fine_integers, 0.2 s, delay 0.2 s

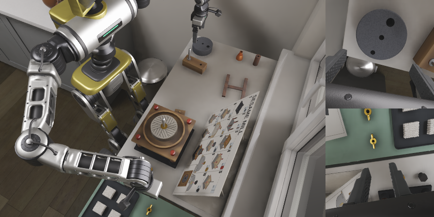R 510 -309 152, 0 0 -100, -96 -27 0, 33. L 184 489 107, 0 0 -100, 26 -97 0, 110. Base. Camera 716 -427 1033, -36 40 -85, 78 62 -3
51018,-30906,15196,-25053,18921,-27,3290,18444,48912,10706,31107,4112,-2,10988,0,0,0

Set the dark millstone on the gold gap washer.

51051,-30913,15205,-25055,18920,-23,3290,18294,49143,9306,31111,4666,49,10988,0,-1,-1
